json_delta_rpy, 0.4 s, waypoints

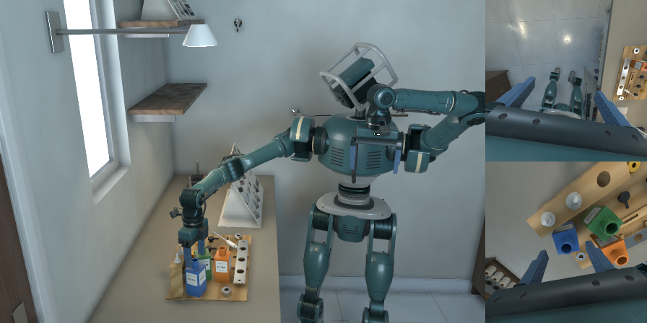R 569 -453 947, 0 0 -100, -100 9 0, 70. L 411 68 1261, 0 0 -100, 0 -100 0, 110. Base. Camera 1597 72 1683, -89 -31 -34, -32 95 -1

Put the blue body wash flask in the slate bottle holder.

{"right": {"position": {"x": -0.7, "y": -1.2, "z": -48.2}, "rotation": {"roll": 0.0, "pitch": 0.1, "yaw": 0.3}}, "left": {"position": {"x": 0.1, "y": 0.0, "z": -0.1}}}
